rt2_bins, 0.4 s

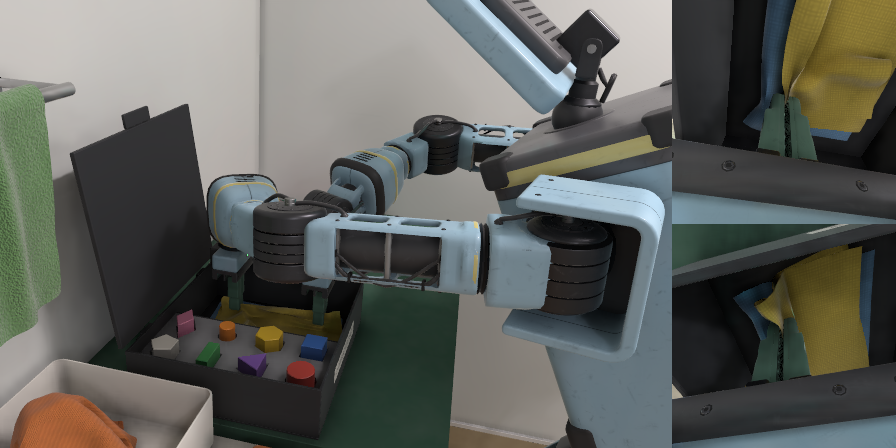R 468 119 32, 1 1 -100, -31 95 1, 2. L 626 167 31, 0 1 -100, -31 95 2, 2. Base. Camera -6 925 629, 45 -80 -40, -86 -51 6

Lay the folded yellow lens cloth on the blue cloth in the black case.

0 128 126 127 128 128 128 245 128 126 127 127 128 128 243 128 128 128
